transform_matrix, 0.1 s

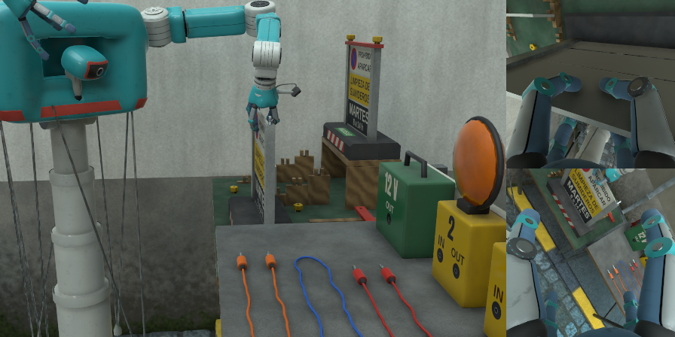R 340 -119 1296, 13 78 -61, 98 -19 -3, 126, tips 0 -73 123, 72 0 123, 0 72 123, -72 0 123. L 374 409 1028, -33 20 -92, 93 23 -28, 30, tips 0 22 123, 23 0 122, 0 -22 122, -21 0 122. Base. Camera 1538 -579 1300, -75 61 -25, 64 77 0
right matrix: 0.139 0.982 0.132 0.340 0.597 -0.189 0.780 -0.119 0.790 -0.029 -0.612 1.296; gripper: 0.126; thumb: 0.000 -0.073 0.123; index: 0.072 0.000 0.123; middle: 0.000 0.072 0.123; ring: -0.072 0.000 0.123
left matrix: -0.159 0.931 -0.330 0.374 0.952 0.233 0.199 0.409 0.262 -0.282 -0.923 1.028; gripper: 0.030; thumb: 0.000 0.022 0.123; index: 0.023 0.000 0.122; middle: 0.000 -0.022 0.122; ring: -0.021 0.000 0.122
base: 0.000 0.000 0.000

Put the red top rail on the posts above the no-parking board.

right matrix: 0.138 0.982 0.132 0.340 0.597 -0.189 0.780 -0.118 0.790 -0.029 -0.612 1.296
left matrix: -0.159 0.931 -0.330 0.373 0.952 0.233 0.199 0.409 0.262 -0.282 -0.923 1.033; gripper: 0.031; thumb: 0.000 0.023 0.123; index: 0.021 0.000 0.122; middle: 0.000 -0.022 0.123; ring: -0.022 0.000 0.123
